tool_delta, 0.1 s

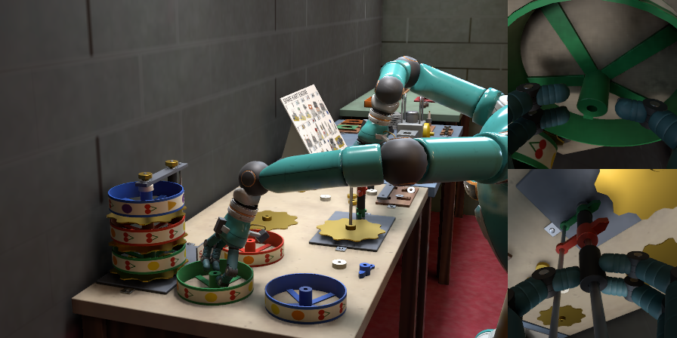R 284 450 1761, -25 95 18, -79 -9 -61, 13, tips 0 -17 129, 12 14 130, -12 13 131. L -91 571 1332, -39 92 -2, 35 13 -93, 38, tips 0 28 129, 12 -27 130, -12 -27 131. Base. Camera 597, 0 24 97, 100 1 0

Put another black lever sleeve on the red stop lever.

R505497517500500500487t500505497i500494498m500495497 L500500500500500500499t500500500i500500500m500500500 B500500500
